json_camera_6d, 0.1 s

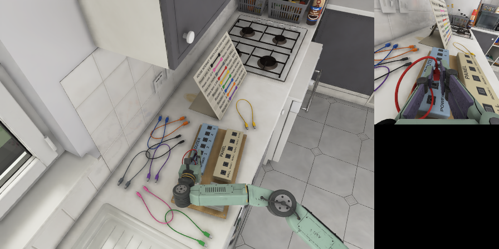R 42 140 1266, 25 -54 81, 96 2 -28, 13. Base. Camera 1197, -6 -61 -79
{"arm": {"position": [0.042, 0.140, 1.266], "rotation": [-0.135, -0.844, -0.519, 0.960, 0.019, -0.281], "gripper": 0.013}, "base": [0.000, 0.000, 0.000]}

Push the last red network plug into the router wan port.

{"arm": {"position": [0.044, 0.141, 1.275], "rotation": [0.034, -0.845, -0.533, 0.946, 0.200, -0.256], "gripper": 0.000}, "base": [0.000, 0.000, 0.000]}
